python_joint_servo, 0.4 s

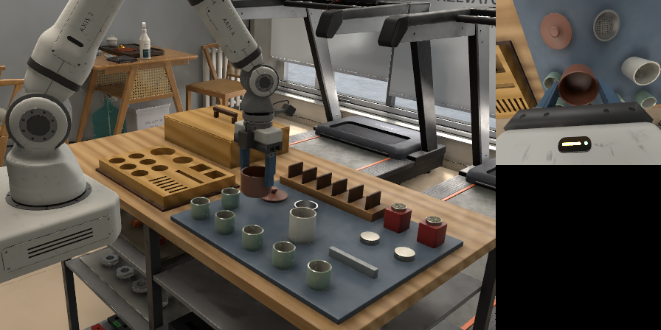R joints 26 26 121 0 33 -24, 458 -197 109, 0 0 -100, -4 -100 0, 71. Torso joints 504. Base. Camera -321 -987 554, 64 68 -35, 73 -68 2
arm.servo_j([0.459, 0.445, 2.109, -0.005, 0.583, -0.418])
arm.gripper.move(0.071)
torso.move(0.504)
base.move(0.000, 0.000, 0.000)

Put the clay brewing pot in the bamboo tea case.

arm.servo_j([0.236, 0.403, 2.179, -0.002, 0.557, -0.199])
arm.gripper.move(0.065)
